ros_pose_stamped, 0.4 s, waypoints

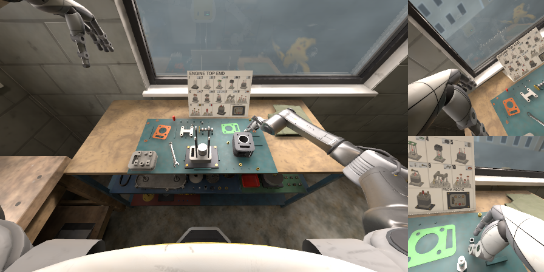R 723 -282 31, 20 43 -88, 88 -48 -3, 12, tips 15 31 134, 17 70 135, 7 47 80, -11 43 71. L 593 322 505, 0 0 -100, -100 0 0, 104, tips 9 10 133, 25 -112 135, 6 -113 135, -11 -113 131. Base. Head 0 50. Camera 133 0 666, 64 0 -77, 0 -100 0
right_pose: {position: {x: 0.7229, y: -0.2816, z: 0.0307}, orientation: {x: -0.837, y: -0.491, z: -0.200, w: 0.136}}
right_gripper: {position: 0.0116}
right_thumb: {thumb_x: 0.0153, thumb_y: 0.0309, thumb_z: 0.1340}
right_index: {index_x: 0.0166, index_y: 0.0702, index_z: 0.1351}
right_middle: {middle_x: 0.0068, middle_y: 0.0471, middle_z: 0.0804}
right_ring: {ring_x: -0.0108, ring_y: 0.0430, ring_z: 0.0713}
left_pose: {position: {x: 0.5930, y: 0.3222, z: 0.5053}, orientation: {x: 0.707, y: -0.707, z: -0.001, w: 0.001}}
left_gripper: {position: 0.1037}
left_thumb: {thumb_x: 0.0088, thumb_y: 0.0099, thumb_z: 0.1331}
left_index: {index_x: 0.0249, index_y: -0.1125, index_z: 0.1348}
left_middle: {middle_x: 0.0065, middle_y: -0.1126, middle_z: 0.1353}
left_ring: {ring_x: -0.0114, ring_y: -0.1133, ring_z: 0.1313}
base: {forward: 0.0000, left: 0.0000, turn_left: 0.000}
head: {pan: -0.002, tilt: 0.873}

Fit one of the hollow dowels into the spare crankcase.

right_pose: {position: {x: 0.7249, y: -0.2773, z: 0.0221}, orientation: {x: -0.839, y: -0.488, z: -0.201, w: 0.136}}
right_gripper: {position: 0.0118}
right_thumb: {thumb_x: 0.0152, thumb_y: 0.0308, thumb_z: 0.1340}
right_index: {index_x: 0.0165, index_y: 0.0707, index_z: 0.1349}
right_middle: {middle_x: 0.0066, middle_y: 0.0471, middle_z: 0.0801}
right_ring: {ring_x: -0.0109, ring_y: 0.0430, ring_z: 0.0714}
left_pose: {position: {x: 0.5924, y: 0.3220, z: 0.5056}, orientation: {x: 0.707, y: -0.707, z: 0.000, w: 0.001}}
base: {forward: 0.0000, left: 0.0001, turn_left: -0.001}
